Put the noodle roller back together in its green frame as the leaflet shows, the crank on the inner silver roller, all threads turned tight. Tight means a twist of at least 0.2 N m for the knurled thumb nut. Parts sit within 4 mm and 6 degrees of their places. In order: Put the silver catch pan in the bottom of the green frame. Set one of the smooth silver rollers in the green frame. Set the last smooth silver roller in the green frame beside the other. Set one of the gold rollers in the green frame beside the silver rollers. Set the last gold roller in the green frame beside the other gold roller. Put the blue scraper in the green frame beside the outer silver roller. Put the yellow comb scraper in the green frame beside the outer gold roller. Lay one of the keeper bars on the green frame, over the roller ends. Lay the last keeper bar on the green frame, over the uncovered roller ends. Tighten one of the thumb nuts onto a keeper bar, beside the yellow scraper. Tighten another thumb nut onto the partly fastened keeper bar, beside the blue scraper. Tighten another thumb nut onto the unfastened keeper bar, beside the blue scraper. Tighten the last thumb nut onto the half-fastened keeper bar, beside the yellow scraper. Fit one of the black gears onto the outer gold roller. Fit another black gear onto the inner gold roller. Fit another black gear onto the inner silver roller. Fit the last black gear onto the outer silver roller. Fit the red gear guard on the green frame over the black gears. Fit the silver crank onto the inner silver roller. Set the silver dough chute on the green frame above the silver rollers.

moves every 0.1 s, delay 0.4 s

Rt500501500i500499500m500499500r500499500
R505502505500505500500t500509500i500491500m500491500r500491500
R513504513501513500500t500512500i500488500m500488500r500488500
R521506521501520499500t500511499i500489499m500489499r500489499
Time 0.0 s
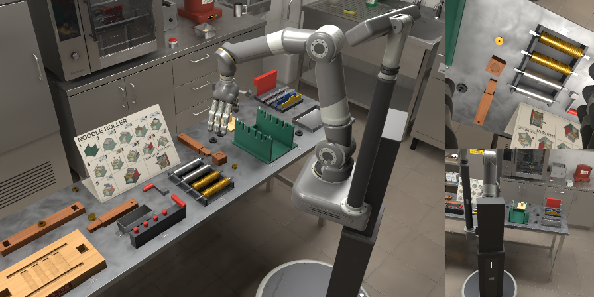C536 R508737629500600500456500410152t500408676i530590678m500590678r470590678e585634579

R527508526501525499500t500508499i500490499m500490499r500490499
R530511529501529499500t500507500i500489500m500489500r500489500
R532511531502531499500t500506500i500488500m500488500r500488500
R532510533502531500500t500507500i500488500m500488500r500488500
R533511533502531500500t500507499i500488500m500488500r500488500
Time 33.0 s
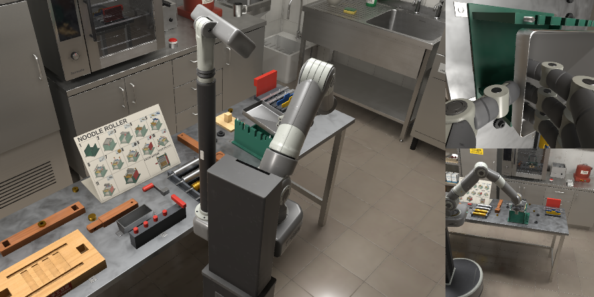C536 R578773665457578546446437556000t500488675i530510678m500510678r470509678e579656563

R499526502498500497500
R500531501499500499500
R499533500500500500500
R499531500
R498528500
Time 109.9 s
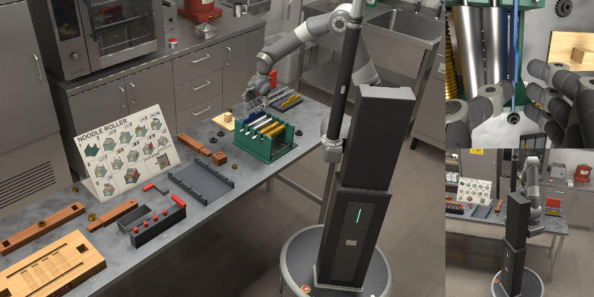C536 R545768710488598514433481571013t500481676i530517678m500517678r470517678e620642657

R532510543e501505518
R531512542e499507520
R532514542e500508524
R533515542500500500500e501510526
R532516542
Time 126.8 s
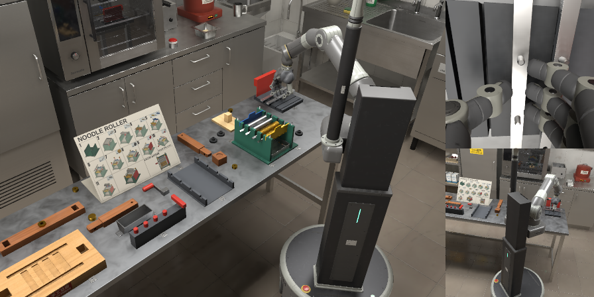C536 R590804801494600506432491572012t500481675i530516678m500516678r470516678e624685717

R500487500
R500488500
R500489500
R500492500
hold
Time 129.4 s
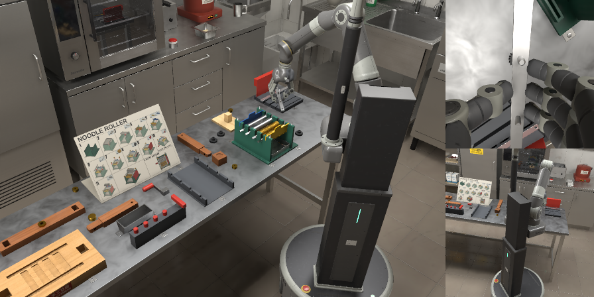C536 R578777745494600501400494493012t500481675i530516678m500516678r470516678e634647685

R492485460499482500500
R492488461499482500500
R493492463499483501500
R494498469499486501500
R495504475499489500500
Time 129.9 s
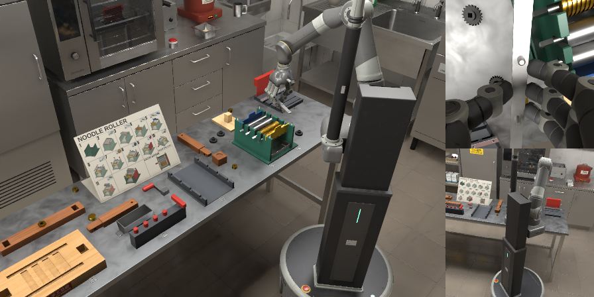C536 R574769723495600498409494459012t500481675i530516678m500516678r470516678e638640674

R496508484499493500500e494500498
R498510492499496500500e494501501
R499506496
hold
hold
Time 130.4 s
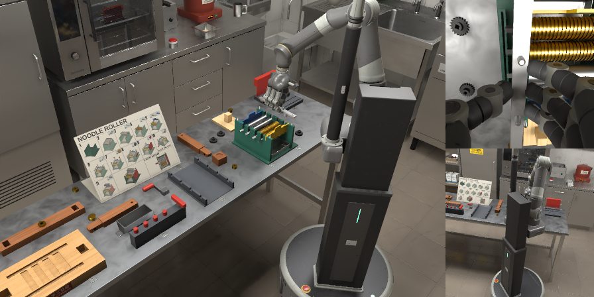C536 R570766705495600496425493434012t500481675i530516678m500516678r470516678e640637666

hold
R500501501
R499503501
R499505500
R499505500
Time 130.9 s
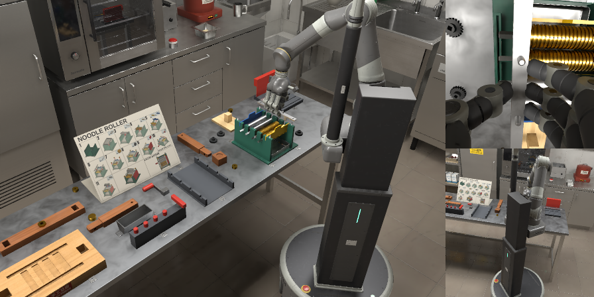C536 R570769703495600495427493432012t500481675i530516678m500516678r470516678e638637666

R500505500
R501504500
R501505500
R500505500
R500505500
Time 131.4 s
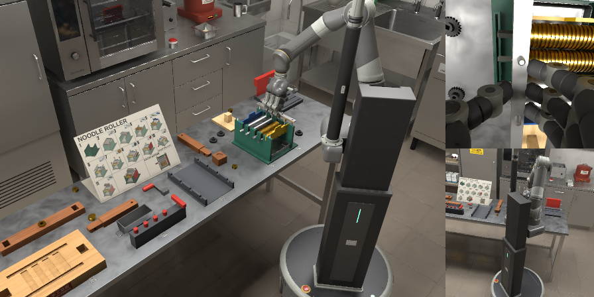C536 R569771703495600495427493432012t500481675i530516678m500516678r470516678e637638667

R500505499
R500505499
R500504500
R501504500
R501503500
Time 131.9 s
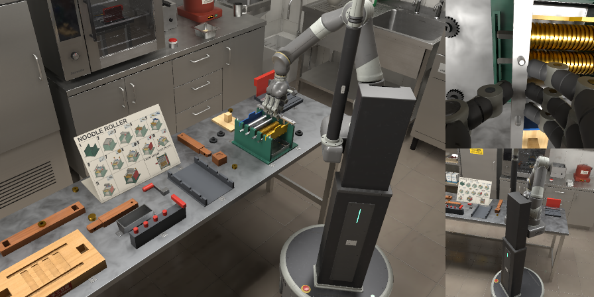C536 R569774703495600495427493432012t500481675i530516678m500516678r470516678e636639669

R500502500
hold
hold
Rt500517493i500490496m500490496r500490496
Rt500506498i500497499m500497499r500497499
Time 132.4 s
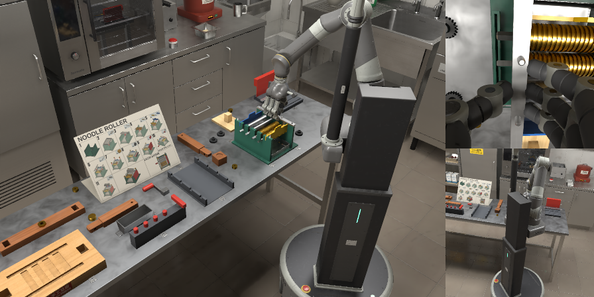C536 R569777703495600495427493432012t500481675i530516678m500516678r470516678e635640670

Rt500499500i500501500m500501500r500501500
Rt500498500i500502500m500502500r500502500
Rt500497500i500503500m500503500r500503500
Rt500497500i500504500m500504500r500504500
Rt500497500
Rt500498500i500504500m500504500r500504500
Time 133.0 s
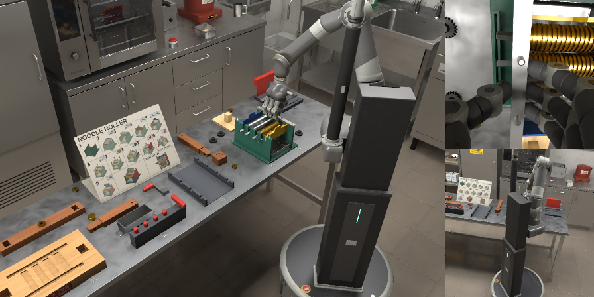C536 R569777703495600495427493432015t500479676i530517678m500517678r470517678e635640671

hold
hold
R500499500
R500494500
R501488501
R501483506501503500500
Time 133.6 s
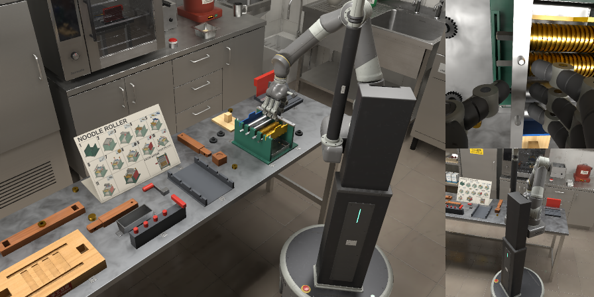C536 R569777703495600495427493432024t500475676i530523678m500523678r470523678e635640671

R502482513500506500500
R503486522500509500500
R504491530500512499500
R504499536500515499500
R504505540500516500500
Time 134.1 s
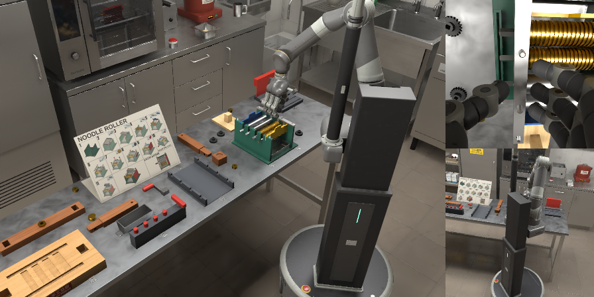C536 R569771705495600496425493434025t500475676i530523678m500523678r470523678e637638668

R505509541501517500500
R506510541501518499500
R506510541501518500500
R505511542501517500500
R505511542501517500500
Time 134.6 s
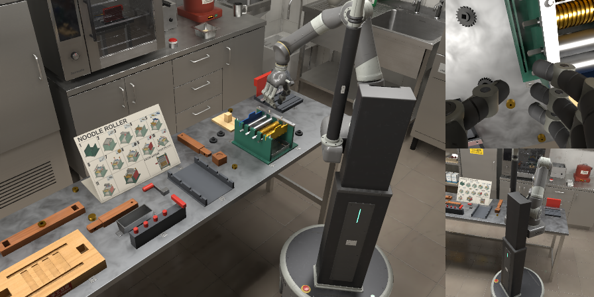C536 R572770725495600497409494458025t500475676i530523678m500523678r470523678e636642676

R505511541501517500500
R505510541501518500500
R505510541501518501500
R505511541501517501500
R506511542501517501500e490519518
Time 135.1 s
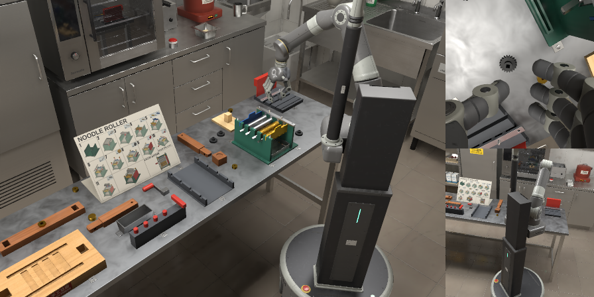C536 R574775746495600499401495488025t500475676i530523678m500523678r470523678e632648686

R505510542501518501500e490520518
R505510541501517500500
R505511541501517500500
R505511541502518501500
R505510541502518501500
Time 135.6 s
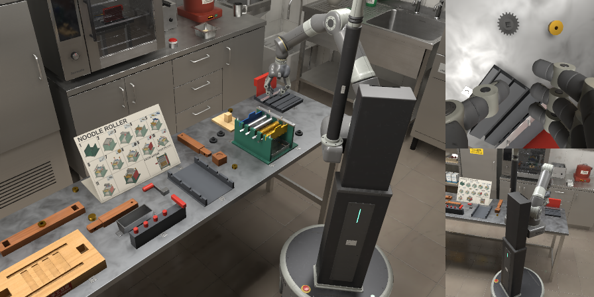C536 R577781769494600501402494521025t500475676i530523678m500523678r470523678e627658697

R506510541501517501500
R505510540501516502500
R505510537501515502500
R504508530501513501500
R503506524501510501500
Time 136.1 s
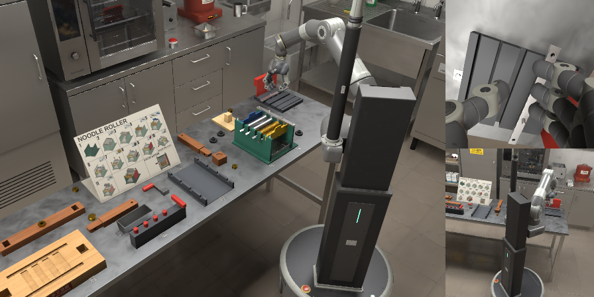C536 R580788794495600504417493555025t500475676i530523678m500523678r470523678e622676711

R501503514501506501500
hold
hold
hold
R500497500
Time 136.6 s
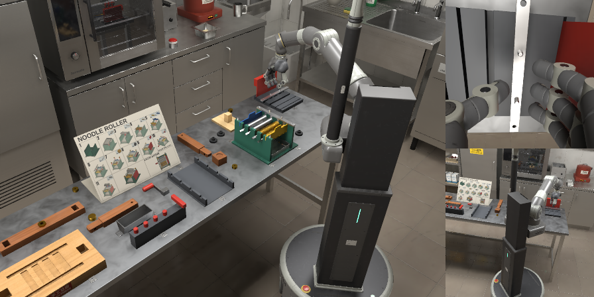C536 R581792809494600506431492572025t500475676i530523678m500523678r470523678e621689719

R500495500
R501500500
R501509500
R501519500
R500523500
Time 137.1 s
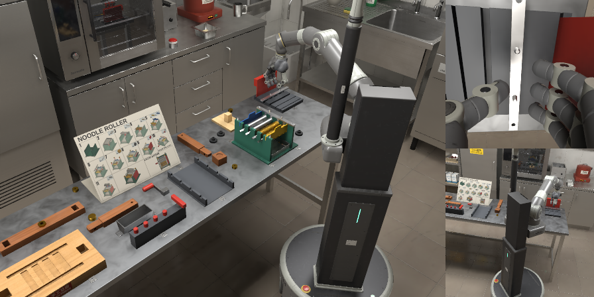C536 R581791809494600506431491572025t500475676i530523678m500523678r470523678e621690719

R500522500501500500500
R500519500
R500514499
R500509499500500500500
R500504500
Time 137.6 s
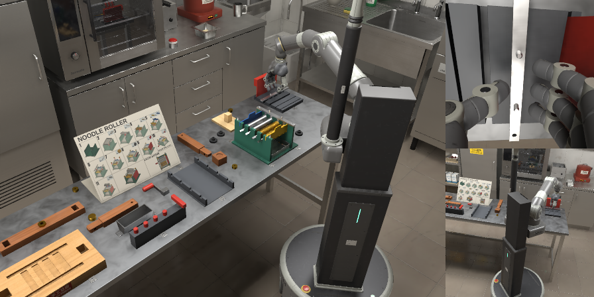C536 R581800810494600507431491572025t500475676i530523678m500523678r470523678e621694721

hold
Rt500504500i500495500m500495500r500495500
Rm500494500
Ri500494500r500494500
Rt500504501i500494500m500494500r500494500
Rt500499501i500494500m500494500r500494500
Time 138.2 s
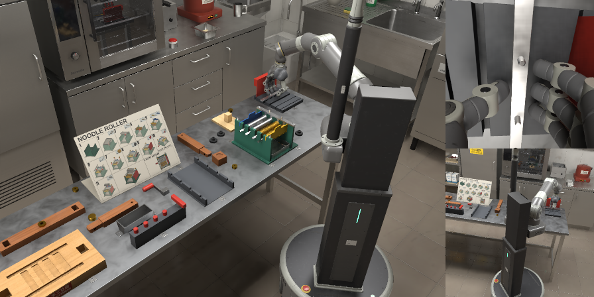C536 R581804809494600507431491572025t500475676i530523678m500523678r470523678e621696721

Rt500499500i500499500m500499500r500498500
Rt500509496i500496498m500496498r500496498
Rt500519492i500492496m500492496r500492496
R500500500t500525489i500488495m500488495r500488495
R500495500
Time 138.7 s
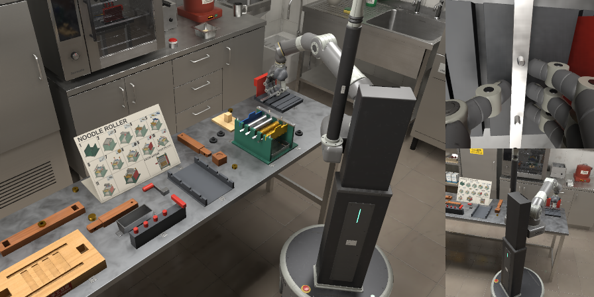C536 R581804809494600507431491572015t500478676i530517679m500516679r470516679e621696721

R500490500i500488495m500488495
R500487500
R500487500
R500488500
R500488500
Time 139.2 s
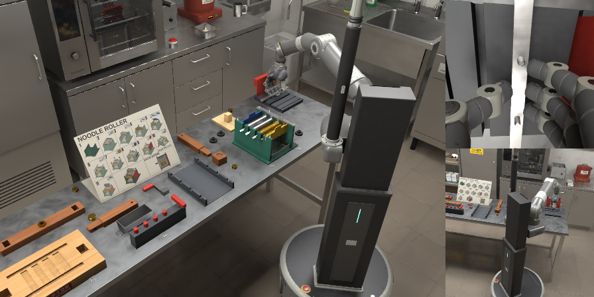C536 R581804809494600507431491572012t500480675i530516678m500516678r470515678e621695721

R501492500
hold
hold
hold
R504492491
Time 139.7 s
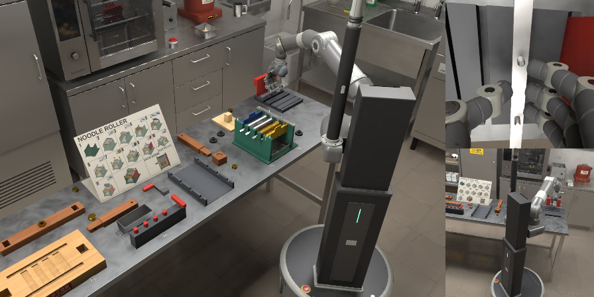C536 R581797809494600507431491572012t500480675i530516678m500516678r470516678e621692720

R508485482
R511477474
R512475470
R514473468
R515471465
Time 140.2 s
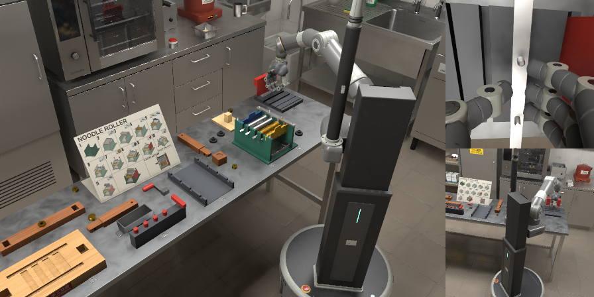C536 R582796808494600507431491572012t500480675i530516678m500516678r470516678e622689719

R516470464
R516470464
R515470465
R515470465
R515472466
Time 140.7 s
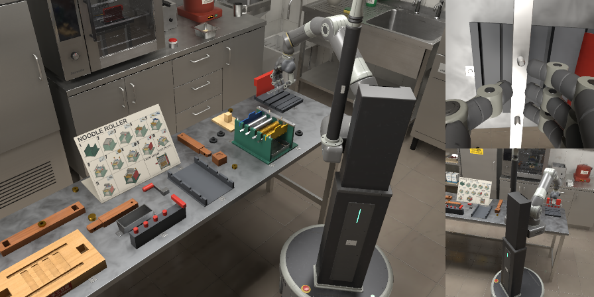C536 R589782792494599508431490572012t500480675i530516678m500516678r470515678e627667706

R514474469
R511478474
R509483480
R505490489
hold
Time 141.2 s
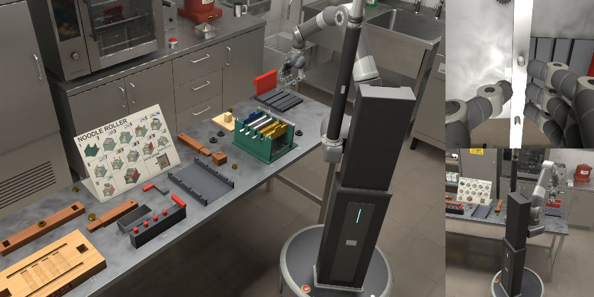C536 R598766773493599508431490572012t500480675i530516678m500515678r470515678e636648688

R500500500
hold
B500500499
B500500494
B500500484
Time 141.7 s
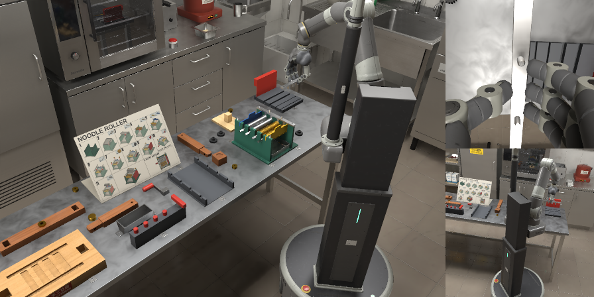C536 R602759764494600507431490572012t500480675i530516678m500515678r470516678e640642679

B501500471
B501500460
R502500501 B500500450
B500500442
R501499499 B500500435
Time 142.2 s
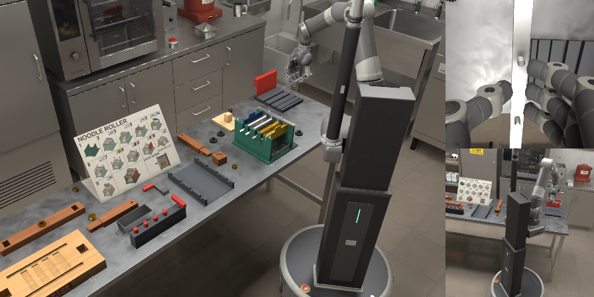C536 R606759765495600507433491574012t500480675i530516678m500515678r470516678e642642680

B501500430
R501499500 B501500426
B501500423
B501500422
B501500424
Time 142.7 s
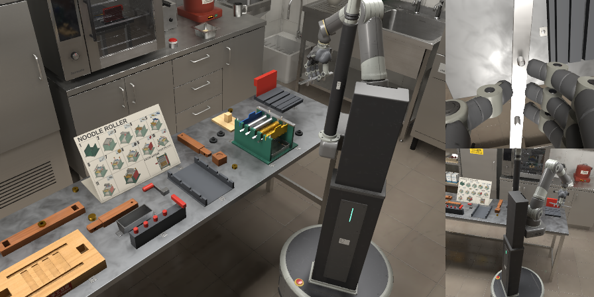C536 R638759773496600508451491587012t500480675i530516678m500515678r470515678e656642682

B501500429
B501500434
B501500441
B501501449
B501501459
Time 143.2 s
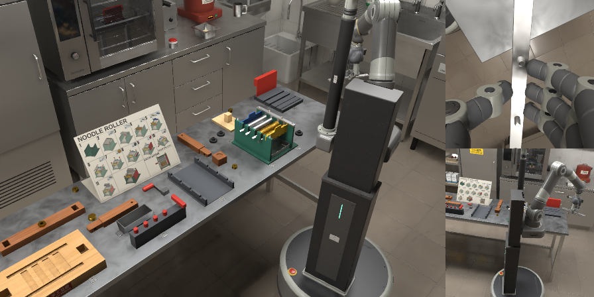C536 R678759773498600509475491596012t500480675i530516678m500515678r470516678e670642681

R499500500 B501501469
B501501480
hold
R498499500 B498501499
B492501501
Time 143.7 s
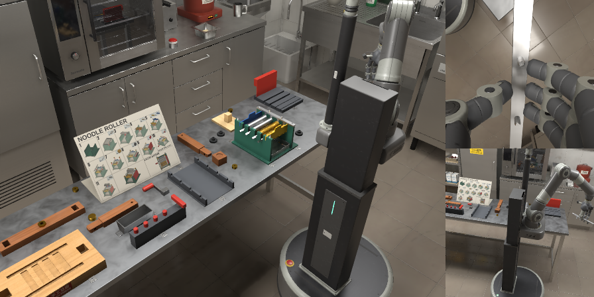C536 R709759765500600509496491599012t500480675i530516678m500515678r470515678e682642677

B485501503
B478500506
B472500509
B466500509
B461500509
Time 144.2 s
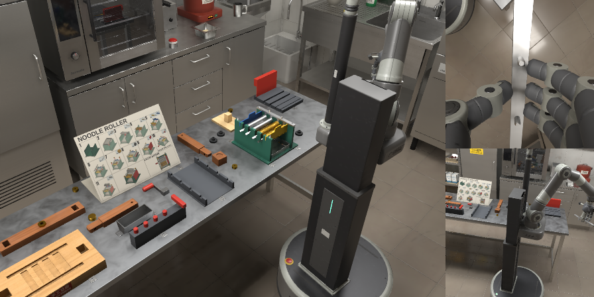C536 R714759762500600509501491600012t500480675i530516678m500516678r470516678e683642675

B455499510
B450499510
B446499508
B442498507
B438498507
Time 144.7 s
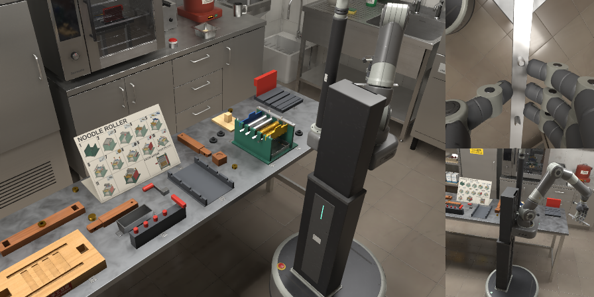C536 R702759752500600509501491600012t500480675i530516678m500515678r470516678e670642665

B435498504
B433498502
B431498501
B429498500
B427498499
